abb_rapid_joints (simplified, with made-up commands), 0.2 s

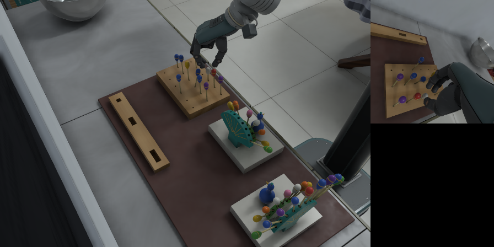R joints 100 63 -106 124 53 -89 104, 495 -247 978, 0 1 -100, 77 -63 -1, 16, tips 15 31 125, 24 62 125, 6 62 125, -10 40 66, -21 39 60. Torso joints 700. Base. Camera 905 301 1585, -32 -52 -79, -85 53 0
MoveAbsJ [99.5,62.5,-106.0,124.3,53.3,-89.0,103.8], v10, fine, tool0;
g_MoveTo 16.1;
Set_thumb [14.9,31.1,124.5];
Set_index [23.6,62.5,125.1];
Set_middle [6.2,61.9,125.2];
Set_ring [-10.0,40.4,65.8];
Set_little [-21.2,39.2,59.7];
Set_torso [700.0];
Set_base [0.0,0.0,0.0];

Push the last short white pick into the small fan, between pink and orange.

MoveAbsJ [98.4,62.7,-106.3,124.1,52.7,-88.3,104.5], v30, fine, tool0;
g_MoveTo 16.3;
Set_thumb [14.8,31.4,124.9];
Set_index [24.1,62.1,125.6];
Set_middle [6.2,62.1,125.2];
Set_ring [-10.1,40.8,65.8];
Set_little [-20.6,39.2,59.2];
